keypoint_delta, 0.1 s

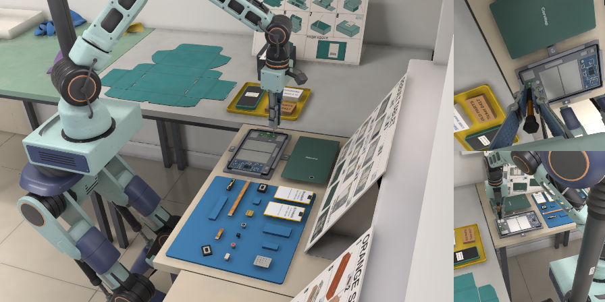R 79 795 1291, -6 100 4, -45 1 -89, 11. Base. Camera 1642, -4 57 82, 100 8 0

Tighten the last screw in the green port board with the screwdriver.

R501500506484500491513500494
